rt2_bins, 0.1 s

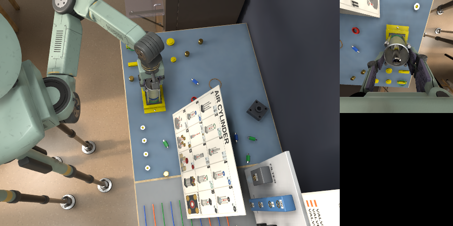R 560 -23 978, 0 0 -100, -97 23 0, 54. Base. Camera 403 -451 1938, 16 28 -95, 90 -44 2

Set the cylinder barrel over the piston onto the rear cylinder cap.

0 128 128 120 128 128 128 158 128 128 128
